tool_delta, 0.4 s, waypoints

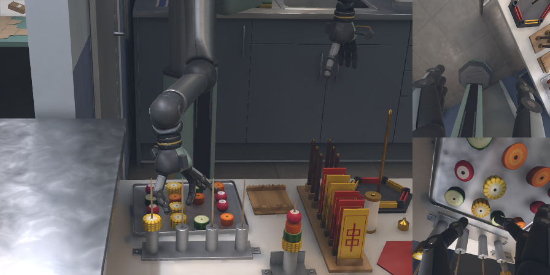R -53 789 1369, 14 97 -18, 78 0 63, 48, tips 0 -34 145, 23 101 131, 0 32 147, -23 102 129. L 415 575 1839, 0 100 0, -57 0 -82, 126, tips 0 76 145, 23 -74 147, 0 -74 147, -23 -74 147. Base. Camera 855, 1 41 91, 100 -2 0

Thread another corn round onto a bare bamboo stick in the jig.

R505500522500500500499t500500500i500503497m500499500r500500500 L500500500500500500500 B500500500
